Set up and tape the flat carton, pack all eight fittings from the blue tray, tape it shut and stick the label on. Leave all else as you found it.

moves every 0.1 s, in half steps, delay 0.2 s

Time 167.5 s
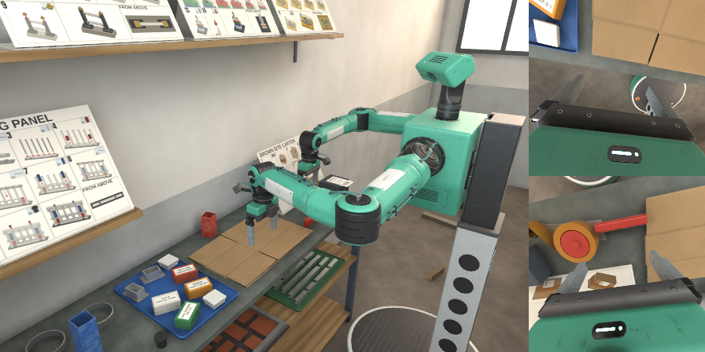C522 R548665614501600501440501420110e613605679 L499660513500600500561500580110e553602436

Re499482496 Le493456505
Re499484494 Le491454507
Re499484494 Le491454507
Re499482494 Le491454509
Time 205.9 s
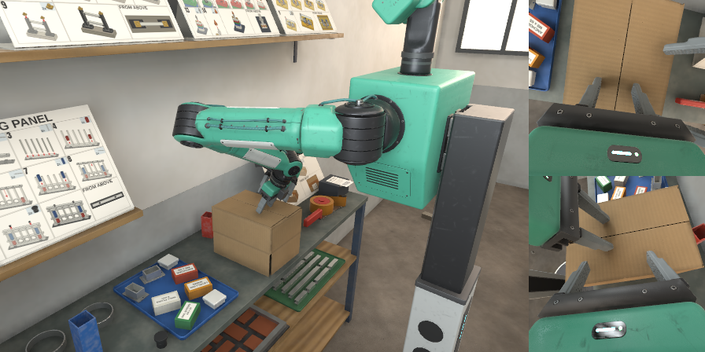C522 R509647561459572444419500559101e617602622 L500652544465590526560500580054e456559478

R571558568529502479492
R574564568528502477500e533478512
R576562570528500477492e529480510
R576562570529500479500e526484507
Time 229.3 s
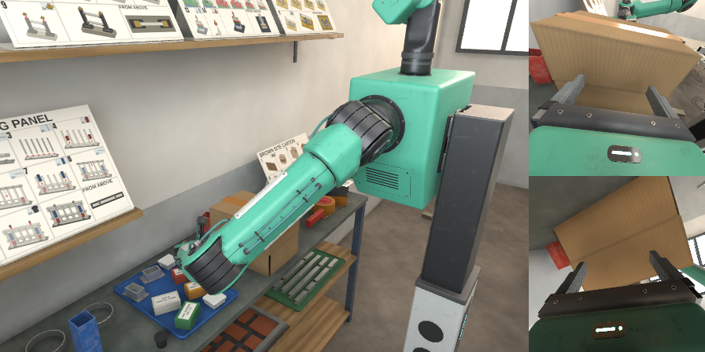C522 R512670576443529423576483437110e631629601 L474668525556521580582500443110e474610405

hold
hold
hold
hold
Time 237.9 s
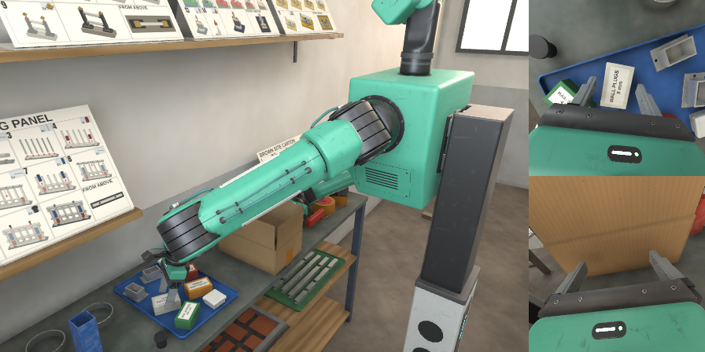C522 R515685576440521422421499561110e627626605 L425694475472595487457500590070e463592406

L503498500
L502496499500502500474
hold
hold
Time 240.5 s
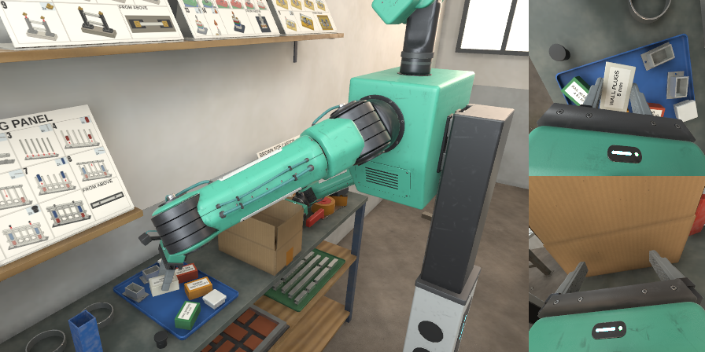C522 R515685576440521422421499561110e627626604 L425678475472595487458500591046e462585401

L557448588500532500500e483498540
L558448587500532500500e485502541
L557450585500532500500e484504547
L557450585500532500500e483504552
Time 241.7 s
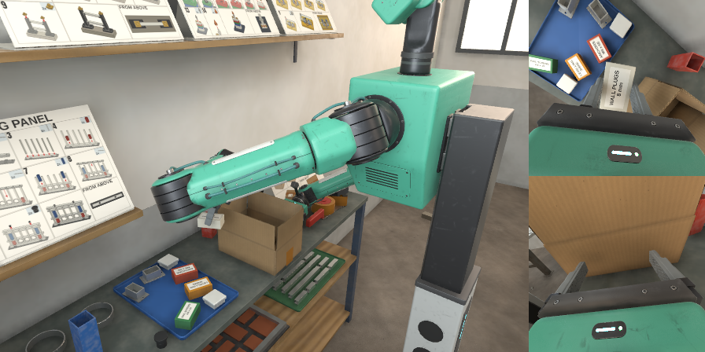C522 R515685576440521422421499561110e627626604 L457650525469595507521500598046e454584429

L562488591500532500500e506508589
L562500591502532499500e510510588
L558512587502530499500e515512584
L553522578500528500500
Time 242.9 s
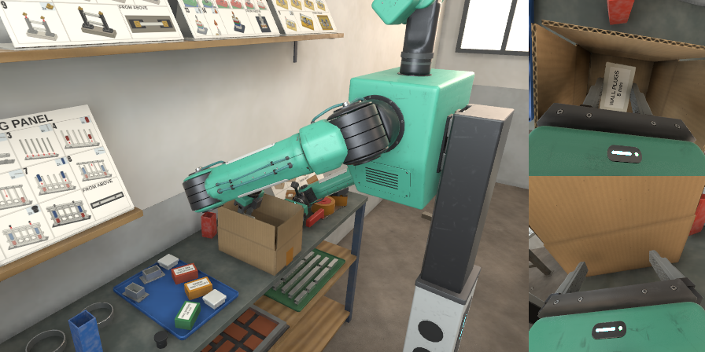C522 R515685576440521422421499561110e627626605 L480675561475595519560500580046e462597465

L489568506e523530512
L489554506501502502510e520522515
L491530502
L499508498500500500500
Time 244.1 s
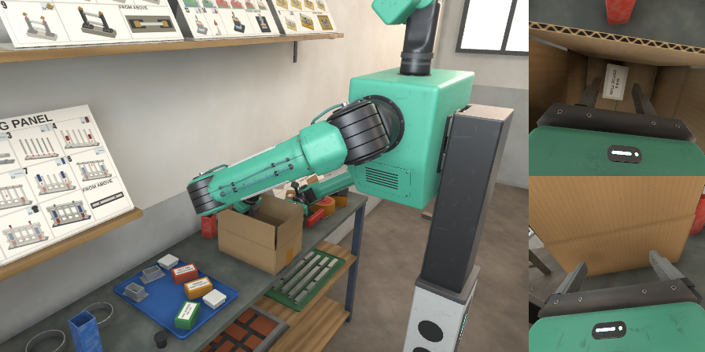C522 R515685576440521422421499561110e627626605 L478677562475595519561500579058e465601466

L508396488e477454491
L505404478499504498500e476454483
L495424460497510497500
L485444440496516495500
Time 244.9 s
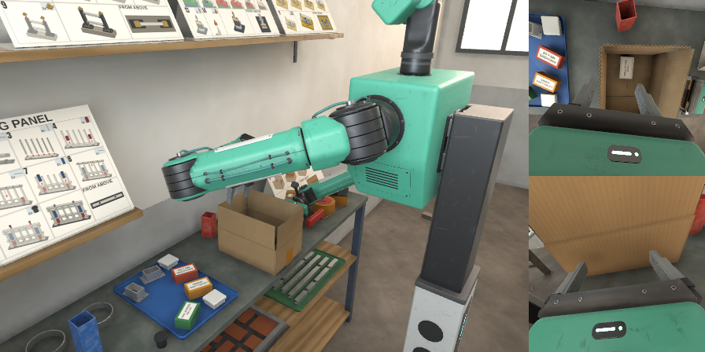C522 R515685576440521422421499561110e627626605 L476645547481596519571500570068e454583452

L466512399492532494500e500472402
L467522403492530496500
L468536405490530498500
L467544406490530498500
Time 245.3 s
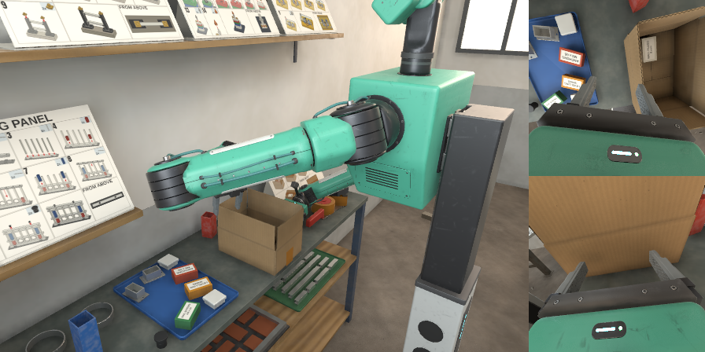C522 R515685576440521422421499561110e627626604 L468646526489598518586500552071e452577429

L467548406490530498500
L468548405490532498500
L468546405492532499500e517482439
L468546405492532499500e518484444
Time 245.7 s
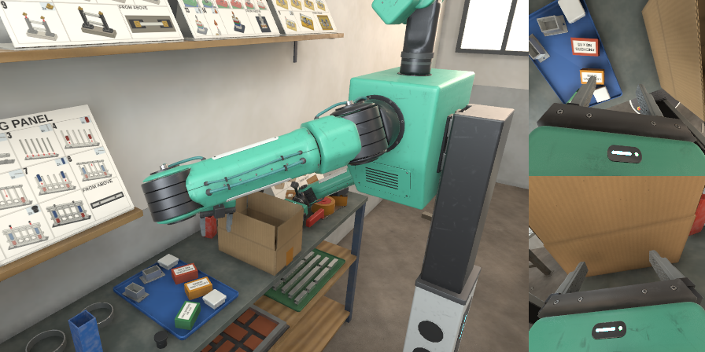C522 R515685576440521422421499561110e627626604 L461655507494599514595501532071e455575412

L467546406492530499500e519490451
L469546406490530498500
L469546406489532499500
L467544406489532499500
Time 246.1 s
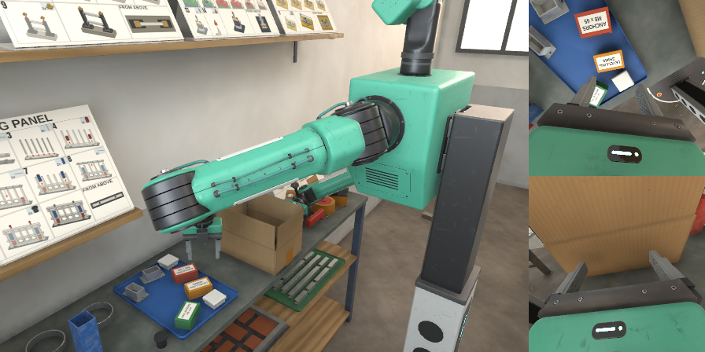C522 R515685576440521422421499561110e627626605 L453666487498600509600502509071e459572399

L468546405490530498500
L470542413493528498500
L483526444494518499500
L495508478
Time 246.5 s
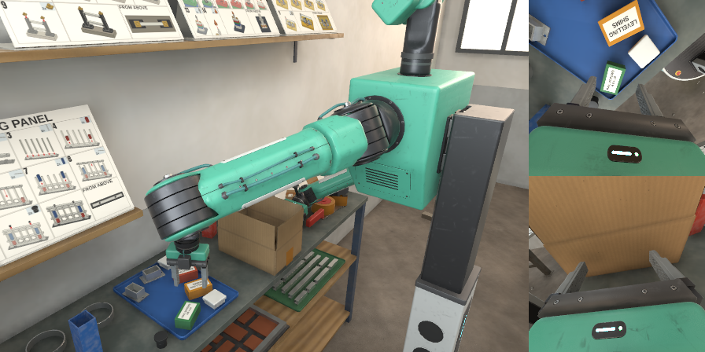C522 R515685576440521422421499561110e627626605 L446676467501600502599500487071e463571390

L502498499498502501500
hold
L503502503
L503524503
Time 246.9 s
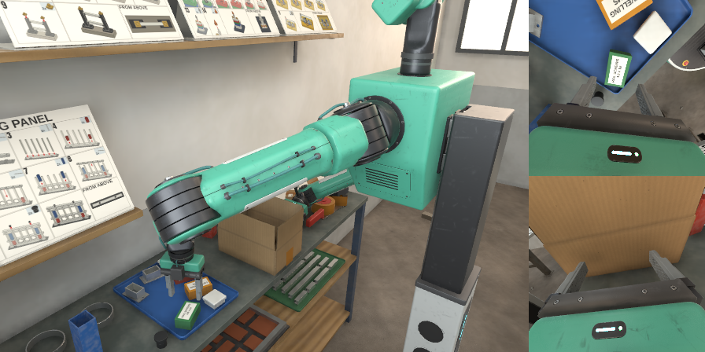C522 R515685576440521422421499561110e627626605 L444678462501600500598499481071e465570388

L503550503e489520527
L503558500e489524530
L503552503
L503548500
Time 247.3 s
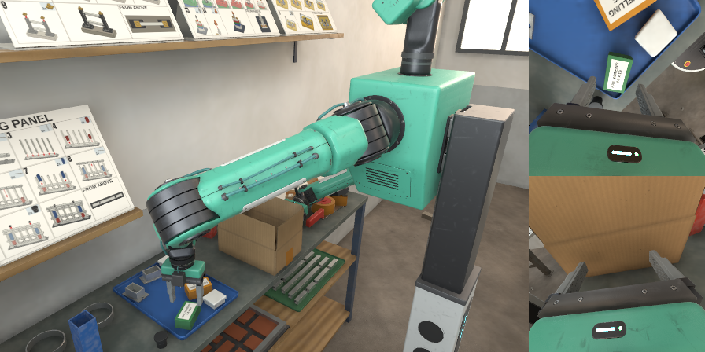C522 R515685576440521423421499561110e627626605 L444685463501600500598499481071e464573391

L503540500
L503524500
hold
L502498499
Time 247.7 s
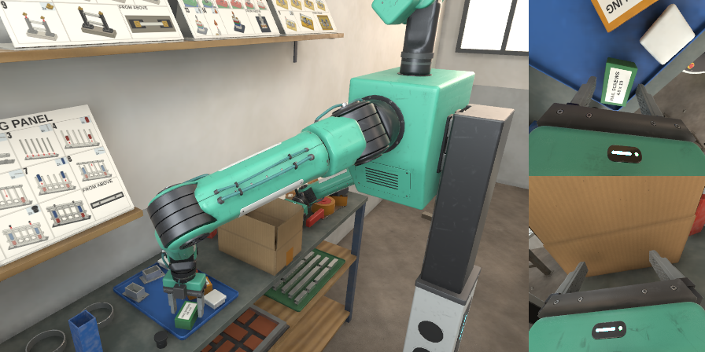C522 R515685576440521422421499561110e627626605 L444695463501600500598499481071e462578395

L502496499501500502473
hold
L503498500500500500500
hold
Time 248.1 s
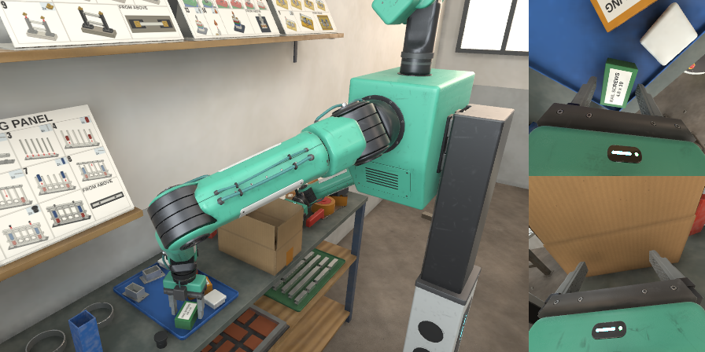C522 R515685576440521422421499561110e627626604 L444696463500600500598500481058e462578395

L501492502500500500494
L501464502
L500432500
L503414500
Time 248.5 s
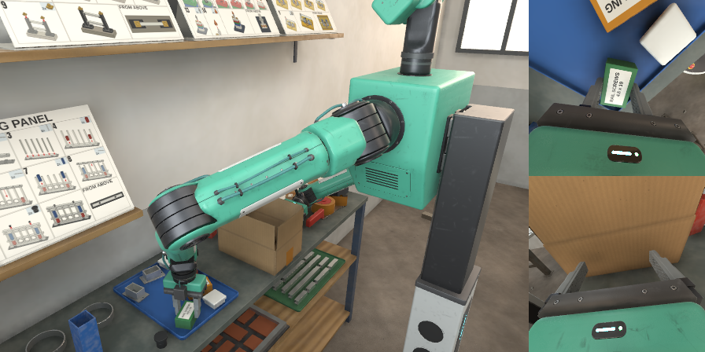C522 R515685576440521422421499561110e627626604 L444695463500600500598500481047e462578395

L504418499
L504448499
L503480500
hold
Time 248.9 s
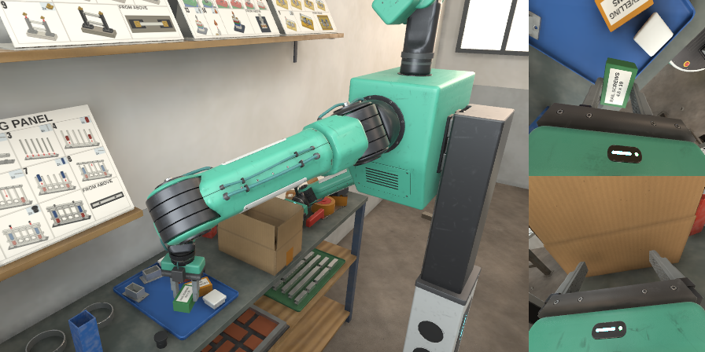C522 R515685576440521422421499561110e627626604 L444679463500600500598500481047e464571389

L501498502
hold
hold
L522476533500486500505e488498520
L541458569500474500500
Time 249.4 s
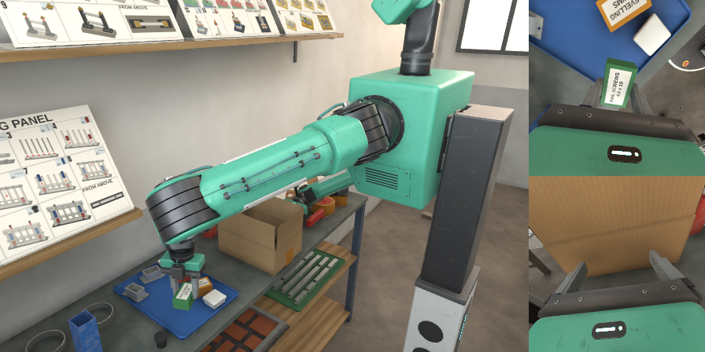C522 R515685576440521422421499561110e627626604 L444678463500600500598500481047e465571388

L552448589500468500500
L552450589500468500500
L551448587501468502500
L553448586500468500500
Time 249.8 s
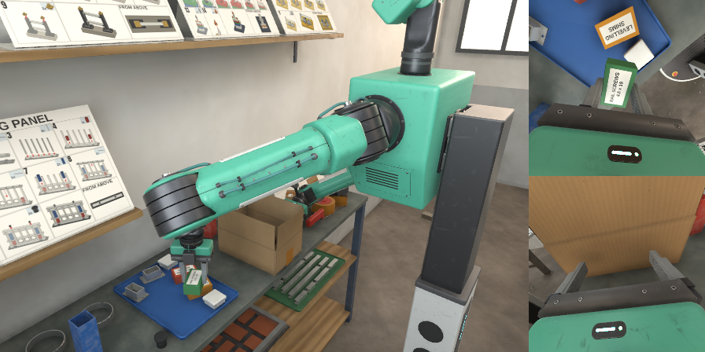C522 R515685576440521422421499561110e627626604 L451672474501600500600499496047e462571393

L554450585500466500500e474508566
L553450586500466500500e473506571
L550450586500468500500e475506577
L553450586500468500500
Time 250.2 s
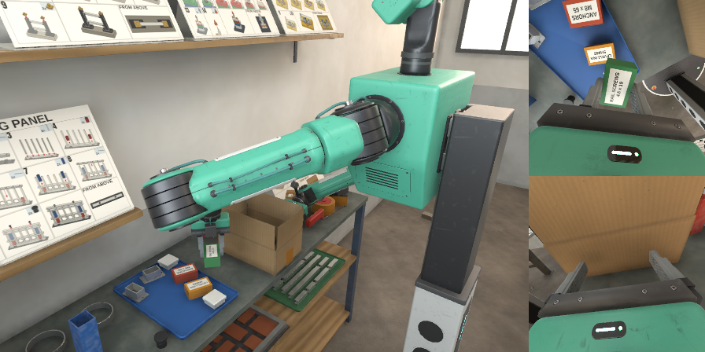C522 R515685576440521422421499561110e627626604 L461661492500600500598500520047e457573405

L553450586501468502500
L551452585503468500500
L553462586502468499500
L554474588500468500500e494514600
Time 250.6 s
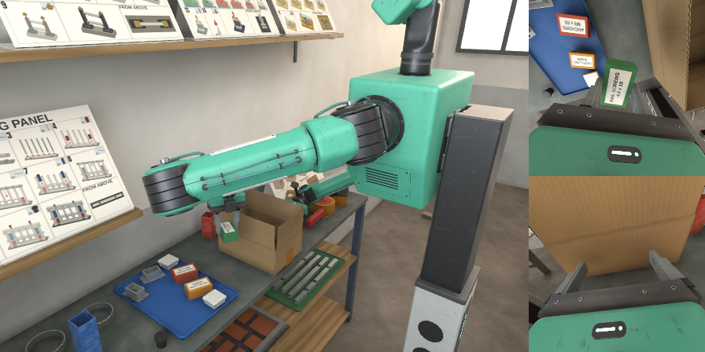C522 R515685576440521422421499561110e627626605 L472651510500600500591500542047e453575421

L555486592500468500500e501516608
L555496592500468500500e509522609
L554508588501468502500e516526601
L550516580503470500500e522528593
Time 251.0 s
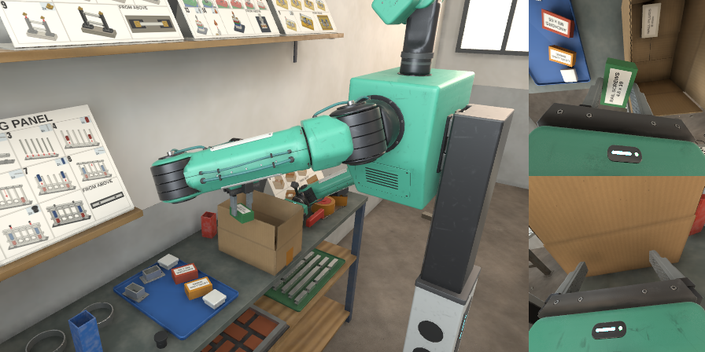C522 R515685576440521422421499561110e627626605 L483646529500600500579500562047e452578442

L542534564503478500500
L530556546502484499500
L516580523
L506596508500496500500
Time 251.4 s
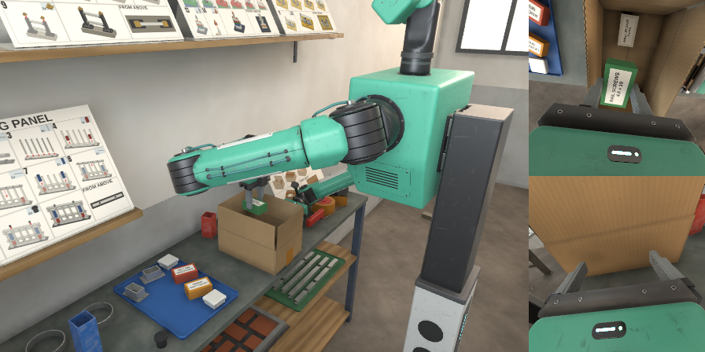C522 R515685576440521422421499561110e627626604 L493650546500600500564500577047e456584461

L500604497e522546508
L501606494501500502500e524544507
L499604496e525546505
L502600496e528546508
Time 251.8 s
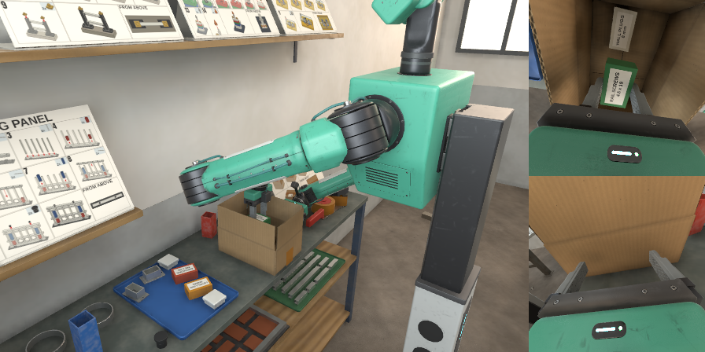C522 R515685576440521422421499561110e627626605 L495669550500600500560500580047e461594465

L502584496
L500562497500500500510
L500532497500500500509
hold
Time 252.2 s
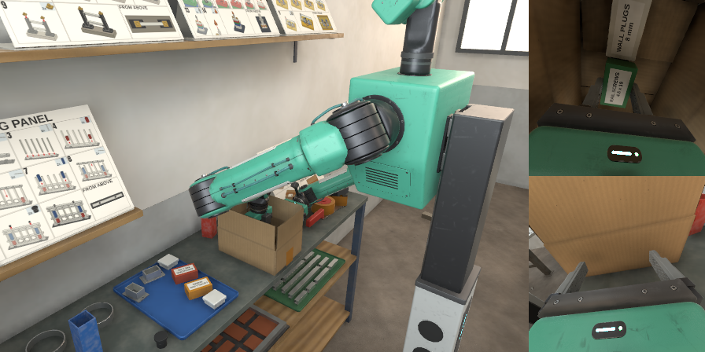C522 R515685576440521422421499561110e627626605 L495690550500600500560500580047e466603467

L500498497
hold
hold
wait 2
L500498497
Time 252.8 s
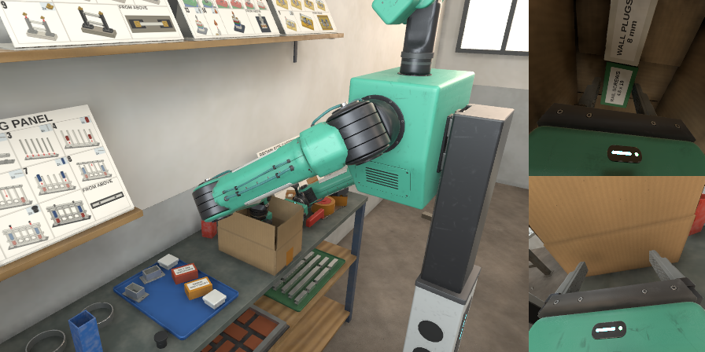C522 R515685576440521422421499561110e627626605 L495695550500600500560500580056e468605467

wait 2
L500498497
hold
L500492497
L502454499
L500412500e475460495
L499390498e469450494
L502390499e471450496
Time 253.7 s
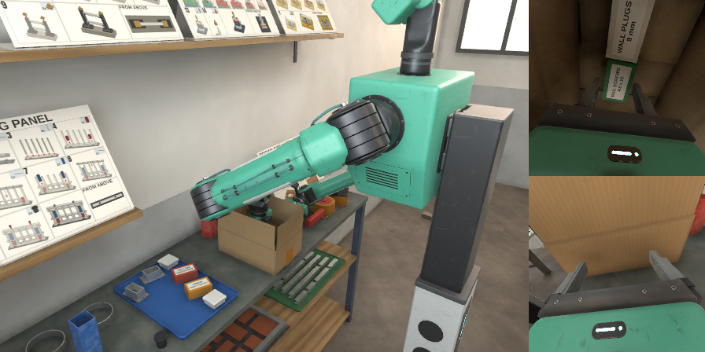C522 R515685576440521422421499561110e627626605 L495688549500600500560500580056e467604466

L502392499e475452498
L500390500500500500500e477450498
L495396494e479452494
L489406486501500502500e479456487
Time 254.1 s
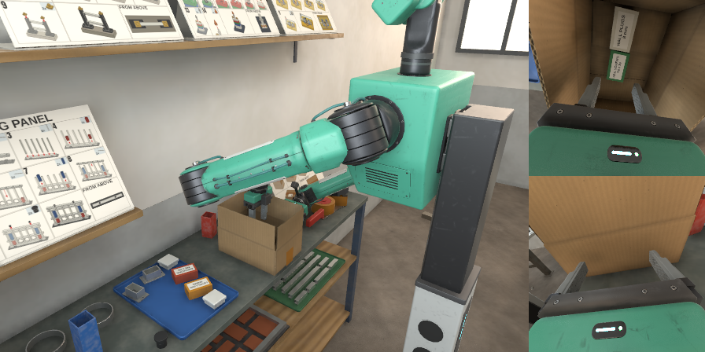C522 R515685576440521422421499561110e627626605 L495666549500600500561500580056e460594465

L472426472504498505500e478462467
L453446458505498506500e477466447
L433468444508498509500e480474426
L421484433507498512500e483478410
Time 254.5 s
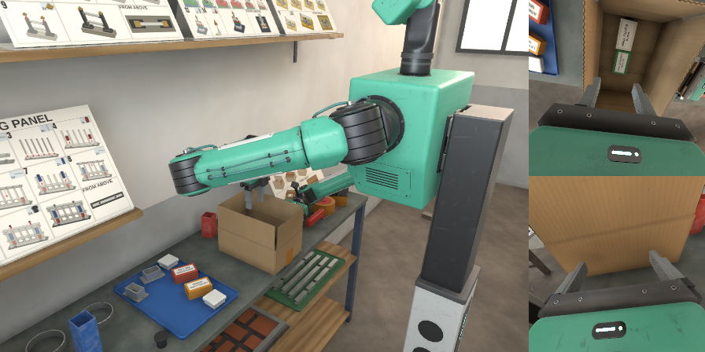C522 R515685576440521422421499561110e627626605 L491648546497600502560500580056e456584461

L418496428509496514500e488480404
L419502427509496514500e494482404
L422514430509498514500e501490406
L423526431509498514500e506492412
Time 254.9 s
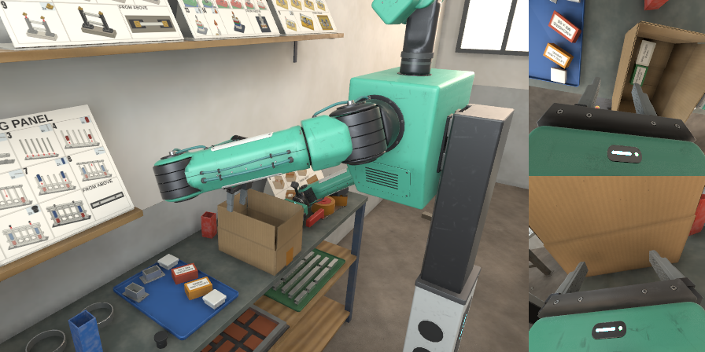C522 R515685576440521422421499561110e627626604 L474645532489599509558500581056e452579442

L423536434509496514500
L424542436509496514500
L425544434509498514500
L425544434509498514500
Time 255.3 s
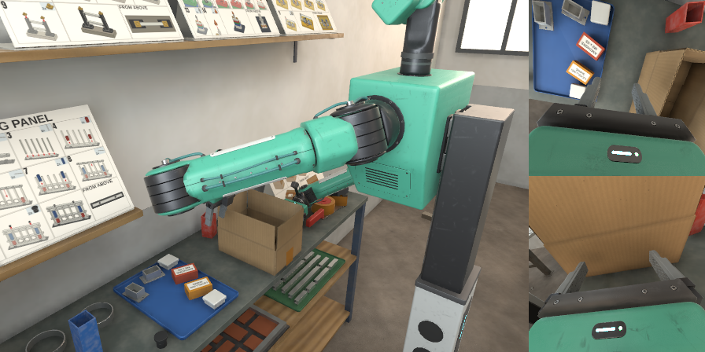C522 R515685576440521422421499561110e627626605 L457651519479597514557500583056e453577423

L427544433509498514500
L427544436509496514500e518498449
L427544436509496514500e517496455
L427544436509498514500e517498460
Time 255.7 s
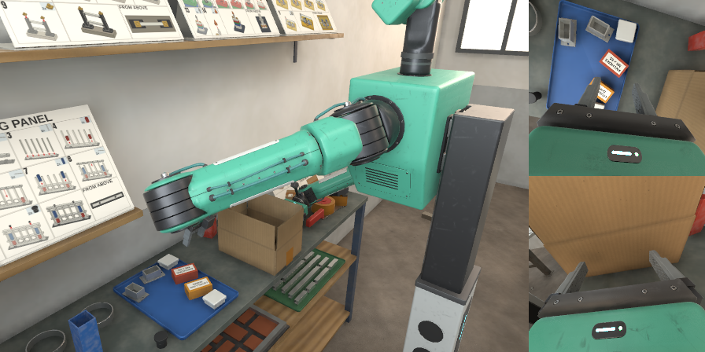C522 R515685576440521422421499561110e627626605 L441661505470593520555500583056e457577408

L427544433507498515500
L425542434507496515500
L426540439509496514500
L427540446509498514500
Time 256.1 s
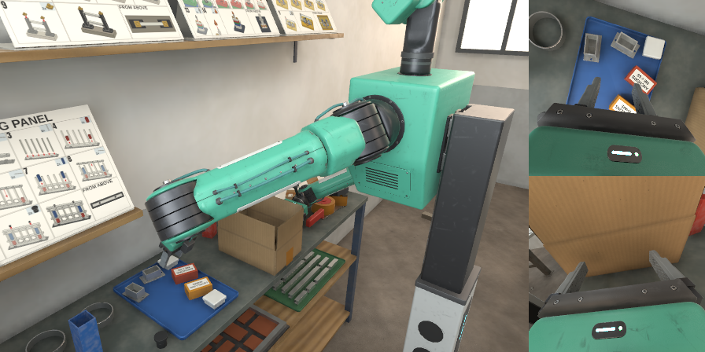C522 R515685576440521422421499561110e627626604 L423672490459588525553500585056e462577397

L425538466506498511500
L424536495504498507500
L420532529e478526565
L426526548501500502500e474524578
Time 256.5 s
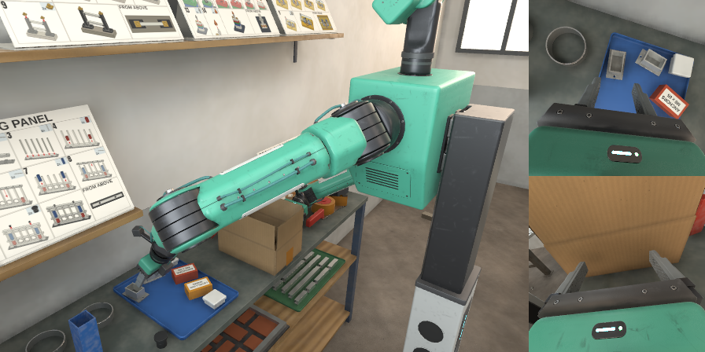C522 R515685576440521423421499561110e627626604 L409680483453584528552500586056e463579395

L454512538501500502500e482516556
L486502514
hold
hold
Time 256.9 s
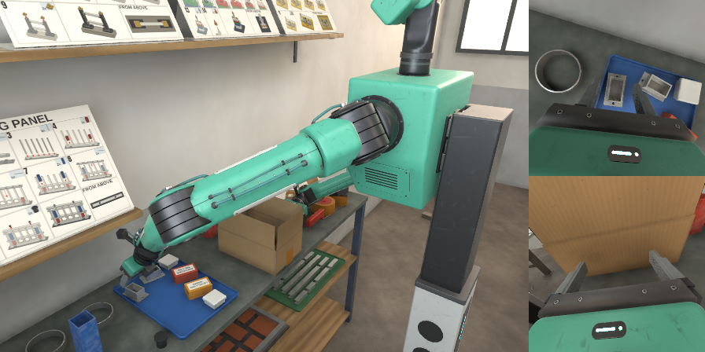C522 R515685576440521422421500561110e627626605 L396685490452583529551500586056e459584407

hold
hold
L503500503
L505500503
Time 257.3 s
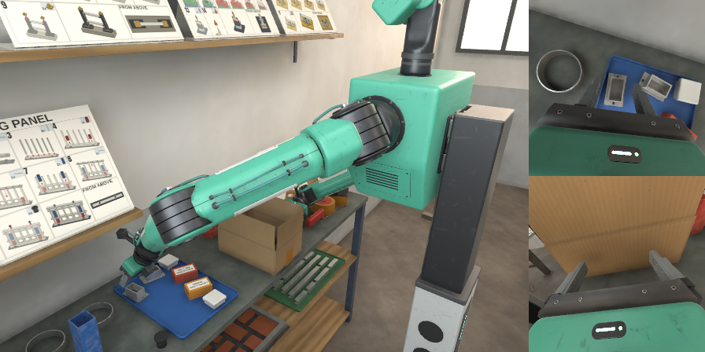C522 R515685576440521422421499561110e627626605 L396685490452583529551500586056e459584407

hold
hold
hold
L503516500
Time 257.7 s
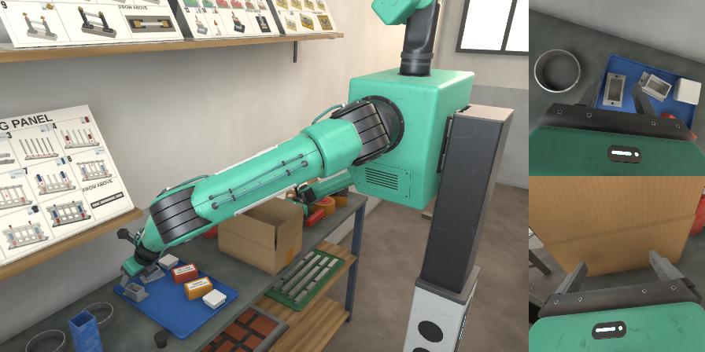C522 R515685576440521422421499561110e627626605 L396685490452583529551500586056e459584408

L506534501498498501500
L506544501
L503538497
L502522499
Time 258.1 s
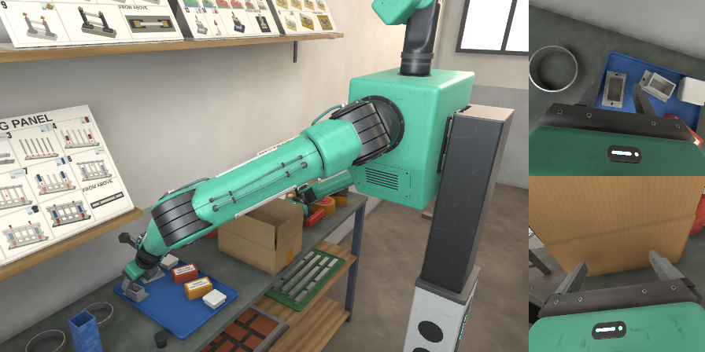C522 R515685576440521422421499561110e627626605 L397690491452583528551500586056e459587409

hold
hold
L503496500500500500472
hold
hold
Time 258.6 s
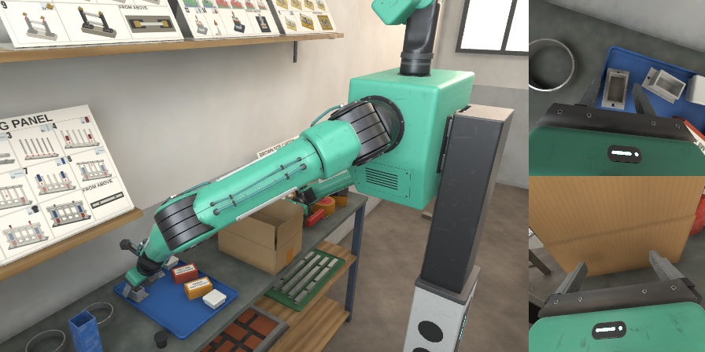C522 R515685576440521422421499561110e627626605 L397694490451583528551500586056e460590412

hold
L503490500500500500494
L503454500
L503420500e491454476
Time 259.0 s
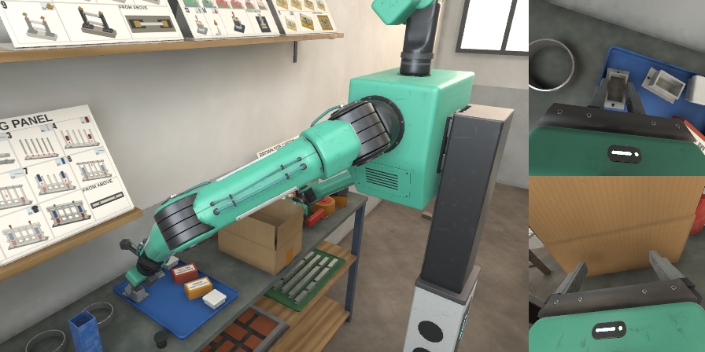C522 R515685576440521422421499561110e627626605 L396694490452583528551500586032e460590412

L502434499
hold
L503498500
hold
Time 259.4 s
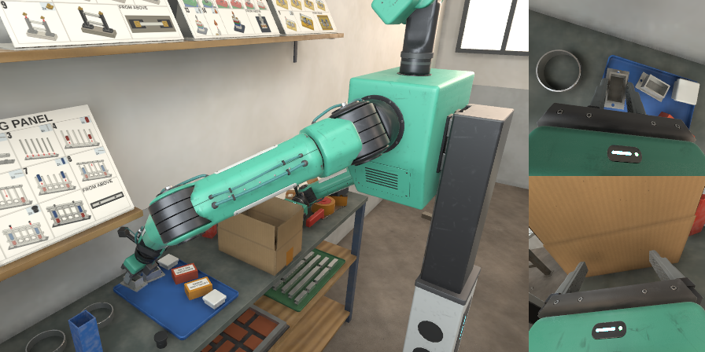C522 R515685576440521422421499561110e627626604 L396683490451583528551500586031e459583407

hold
hold
L503496497
L503494497
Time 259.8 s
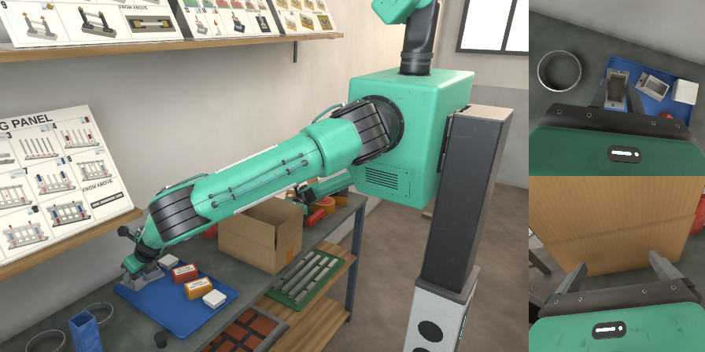C522 R515685576440521422421499561110e627626604 L396683491452583528551500586031e459583407

hold
hold
hold
L534476526500500500505
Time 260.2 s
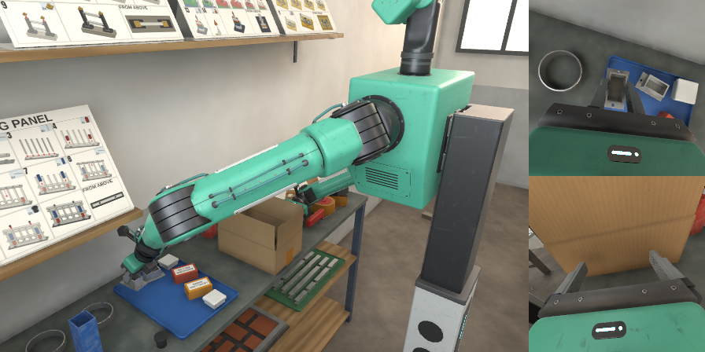C522 R515685576440521422421499561110e627626604 L396683490452583528551500586031e459583407

L566456552500502500500
L581444568500504500500
L579444567e493494514
L579446567500504500500e489494522
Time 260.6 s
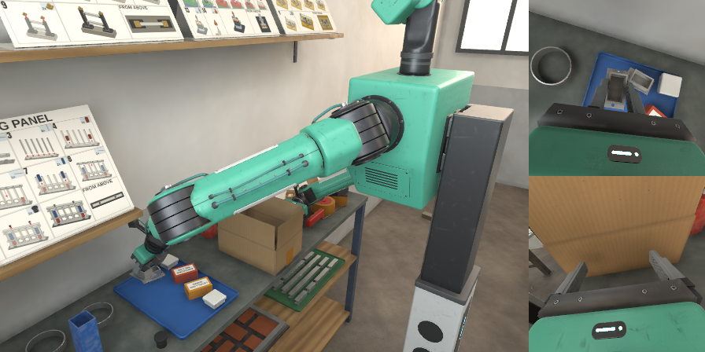C522 R515685576440521422421499561110e627626604 L405677497452583528551500586031e459583406

L579446567e489496527
L579446567500504500500e490500532
L579446567e489502537
L579446565500504500500e489504543
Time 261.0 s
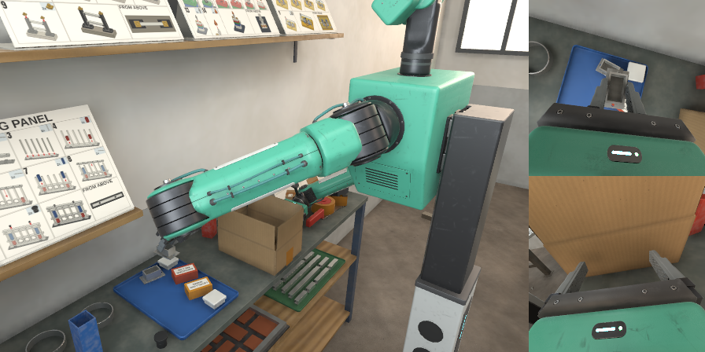C522 R515685576440521422421499561110e627626605 L421666511453583529554501584031e457581409

L579446567e488504549
L577446566501504502500e489504556
L577448566e490506560
L579450565500504500500e491506567
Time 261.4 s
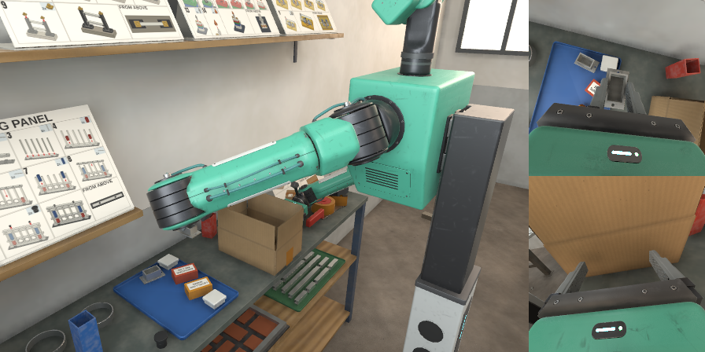C522 R515685576440521422421499561110e627626605 L437655525453583531555501583031e455582417

L579454567e491506574
L581468568502504499500e498512582
L584480571e503518588
L585494572500504500500e509526593
